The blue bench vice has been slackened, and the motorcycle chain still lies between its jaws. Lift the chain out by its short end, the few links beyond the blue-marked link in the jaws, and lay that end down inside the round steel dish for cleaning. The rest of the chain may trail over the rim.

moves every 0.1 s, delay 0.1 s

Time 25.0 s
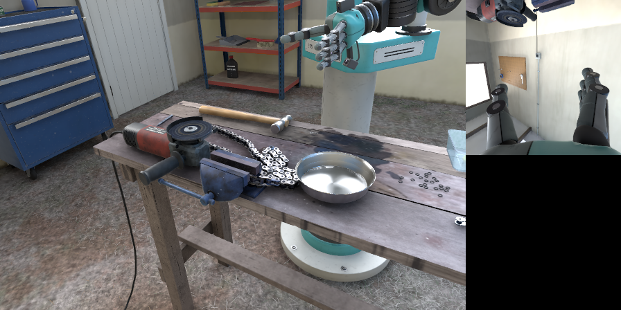C530 R532534409409523465538509408106t500436622i519562623m500562623r481562623

hold
Ri500502499r500502499
Ri500509496r500509496
Ri500512494r500512494
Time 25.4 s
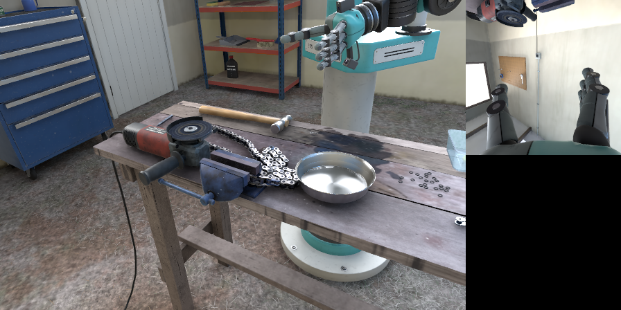C530 R532534409409523465538509408106t500436622i519563623m500562623r481563623

Ri500520488r500520488
hold
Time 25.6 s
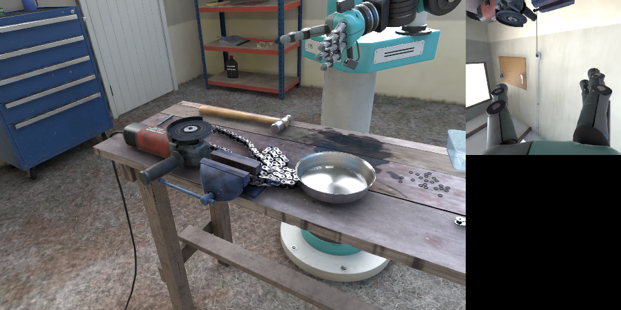C530 R532534409409523465538509408106t500436622i519571619m500562623r481571619

Ri500512491r500512491
Ri500505496r500505496
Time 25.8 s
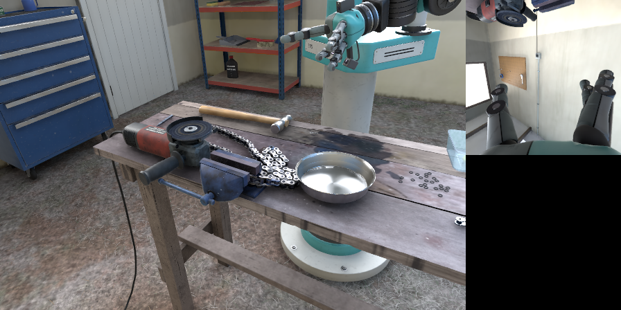C530 R532534409409523465538509408106t500436622i519582612m500562623r481582612

Ri500503497r500503497
hold
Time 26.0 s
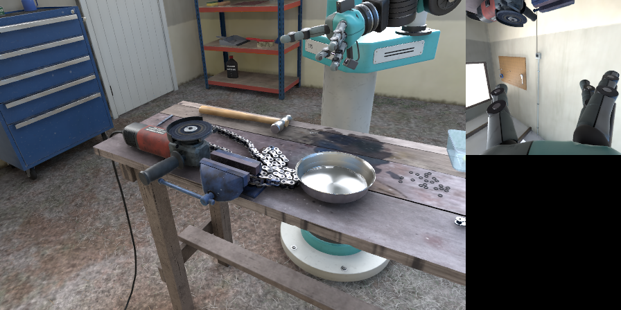C530 R532534409409523465538509408106t500436622i519585610m500562623r481585610

R498503497500500498500t500504500m500496500
R496508493499500494500t500507500m500493500
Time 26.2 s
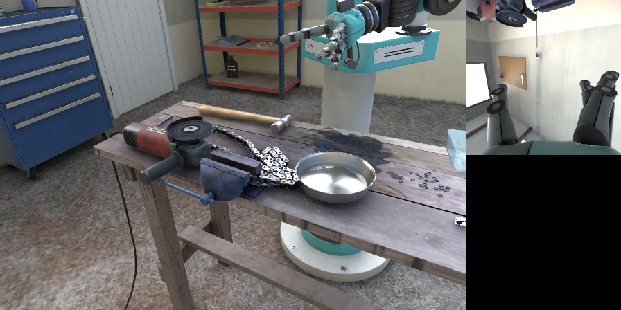C530 R532534409409523465538509408106t500436622i519584610m500562623r481584610

R493514488498501489500t500510500m500490500
R491519484498501485500t500511500m500490500
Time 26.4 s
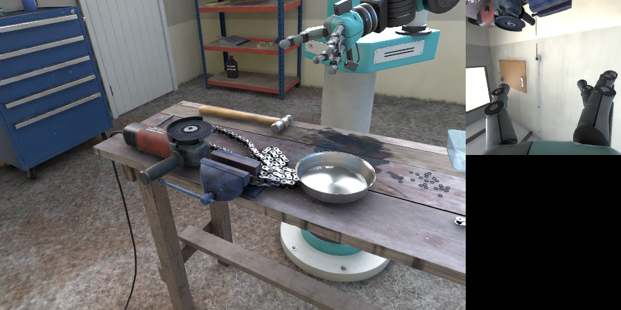C530 R531536407411528465538506408101t500441622i519583611m500557624r481583611

R489521482498501483500t500510499m500489499
R489522482498501482500t500508499m500489499
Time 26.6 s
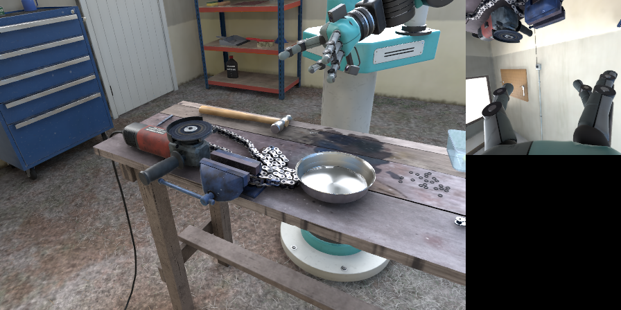C530 R529541403414537466537501407089t500447622i519583611m500551624r481583611

R489521484499502482500t500506500m500489500
R489521485499502481500t500506500m500490500
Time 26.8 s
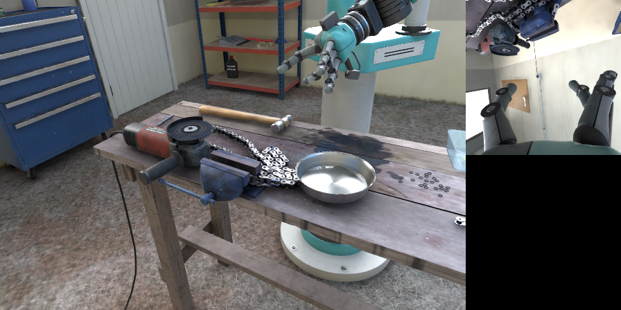C530 R527545399419548466536495407078t500452622i519583611m500544623r481583611

R489520485499502481500t500506500m500489500
R489520486499503482500t500508500m500488500
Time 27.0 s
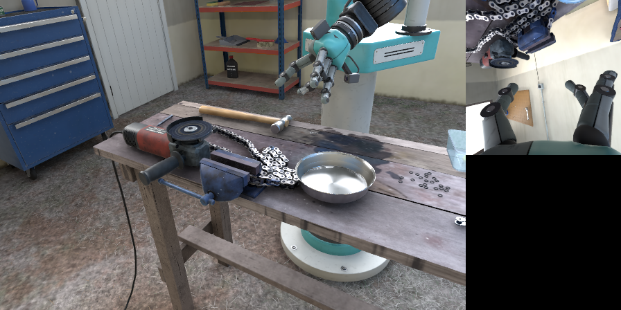C530 R525550396425558467534490406070t500454622i519583611m500538623r481583611

R490520487499504482500t500509500m500488500
R491519488499504482500t500509500m500488500
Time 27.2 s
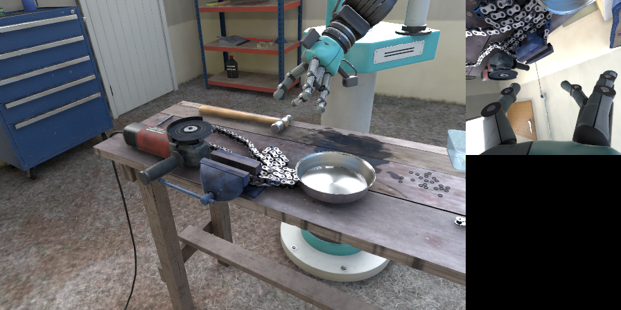C530 R523554393433567469530486405059t500458622i519583611m500531623r481583611

R490518490500504482500t500508500m500489500
R490519491500504482500t500508500m500495500
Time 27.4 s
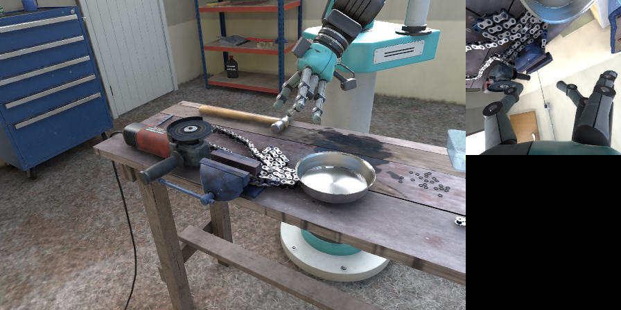C530 R522558391441575471525482405048t500462622i519583611m500525623r481583611

R491519491500504482500t500507500m500496500
R491518492501505483500t500509500
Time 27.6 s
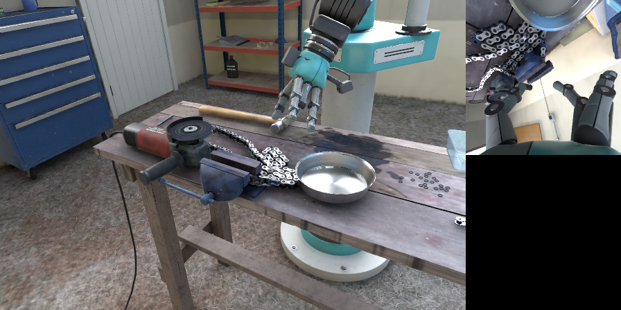C530 R520563389450582473519480404040t500466622i519583611m500521623r481583611

R492516494501504486500t500510500
R493514495501502491500t500506500
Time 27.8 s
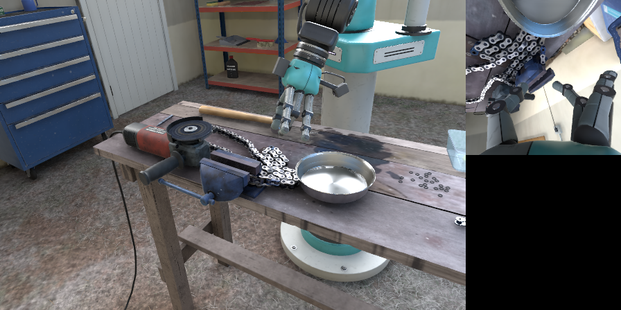C530 R518566387459588476513479403035t500470622i519583611m500520623r481583611

R495511497500501495500t500507498i500502498m500488497r500502498
R498506498t500502499i500503497m500499500r500503497
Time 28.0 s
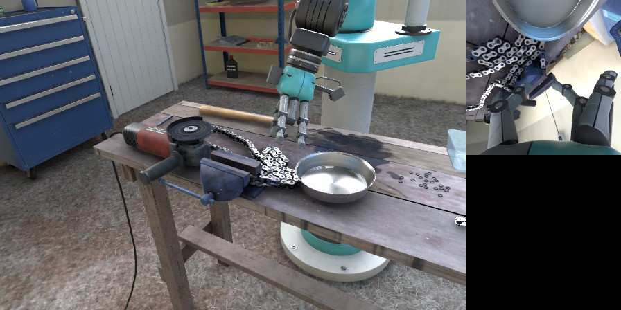C530 R517569386464590477511480403030t500474622i519583611m500519623r481583611

Rt500505499m500501500
R500501500t500503500
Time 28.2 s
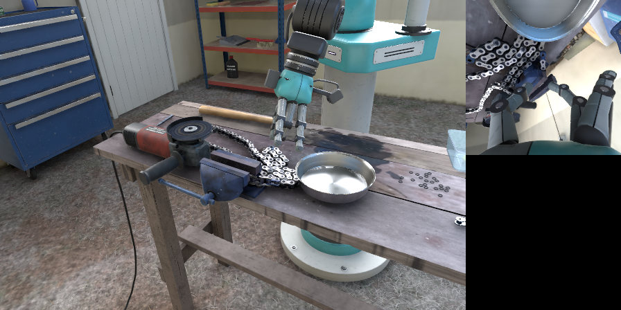C530 R517570386465591477511479403023t500477621i519583611m500515622r481583611

hold
hold
